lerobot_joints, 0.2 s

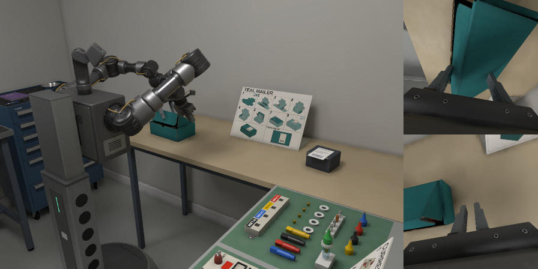R joints 128 25 -122 125 -62 -13 7, 548 -193 1000, 55 0 -84, -2 -100 -1, 16. L joints 110 10 -103 83 -65 21 76, 580 11 983, 6 -29 -95, 100 -3 7, 74. Torso joints 659. Base. Camera -800 -1356 1607, 72 59 -37, 62 -78 -3
{"right_j1.pos": 128.0, "right_j2.pos": 24.9, "right_j3.pos": -122.3, "right_j4.pos": 125.2, "right_j5.pos": -62.2, "right_j6.pos": -13.1, "right_j7.pos": 7.4, "right_grip.pos": 15, "left_j1.pos": 109.6, "left_j2.pos": 9.7, "left_j3.pos": -102.7, "left_j4.pos": 82.6, "left_j5.pos": -64.7, "left_j6.pos": 21.4, "left_j7.pos": 76.2, "left_grip.pos": 67, "t1.pos": 659.1, "forward.pos": 0.0, "left.pos": 0.0, "turn_left.pos": 0.0}

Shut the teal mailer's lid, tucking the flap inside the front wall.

{"right_j1.pos": 127.9, "right_j2.pos": 24.8, "right_j3.pos": -122.3, "right_j4.pos": 125.1, "right_j5.pos": -62.2, "right_j6.pos": -13.1, "right_j7.pos": 7.3, "right_grip.pos": 15, "left_j1.pos": 109.3, "left_j2.pos": 10.0, "left_j3.pos": -102.8, "left_j4.pos": 83.3, "left_j5.pos": -64.2, "left_j6.pos": 20.3, "left_j7.pos": 76.1, "left_grip.pos": 66, "t1.pos": 658.9, "forward.pos": 0.0, "left.pos": 0.0, "turn_left.pos": 0.0}
